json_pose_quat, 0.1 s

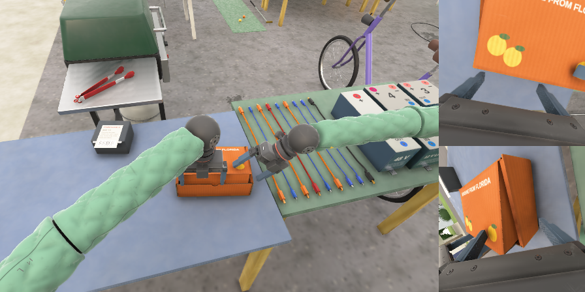R 683 -145 86, 35 57 -74, -39 -63 -67, 110. L 715 14 116, 0 0 -100, -52 -85 0, 110. Base. Camera 351 240 759, 53 -41 -75, -57 -82 5
{"right": {"position": [0.683, -0.145, 0.086], "rotation": [0.344, -0.898, 0.256, -0.097], "gripper": 0.110}, "left": {"position": [0.715, 0.014, 0.116], "rotation": [0.001, -0.962, 0.272, -0.001], "gripper": 0.110}, "base": [0.000, 0.000, 0.000]}

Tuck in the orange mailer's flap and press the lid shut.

{"right": {"position": [0.676, -0.144, 0.078], "rotation": [0.274, -0.923, 0.258, -0.079]}, "left": {"position": [0.738, 0.052, 0.140], "rotation": [0.000, -0.962, 0.271, -0.001]}, "base": [0.000, 0.000, -0.002]}
